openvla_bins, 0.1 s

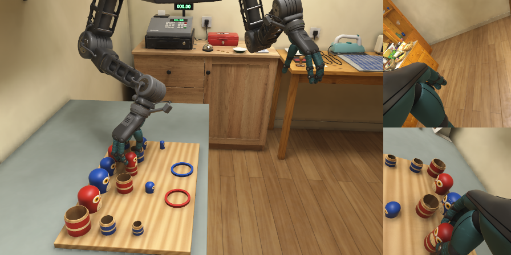R -192 93 946, -1 88 47, -72 32 -62, 30, tips 15 23 125, 24 68 126, 6 68 126, -10 43 56. L 346 -171 981, -1 89 47, -52 -40 75, 96, tips 15 12 123, 21 -106 124, 4 -106 125, -13 -107 122. Base. Camera 1405, 1 -89 -47

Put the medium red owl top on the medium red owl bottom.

128 128 128 128 128 128 42 128 128 128 128 128 128 128 128 128 128 128 128 128 128 128 128 128 128 255 128 128 128 128 128 128 128 128 128 128 128 128 128 128 128
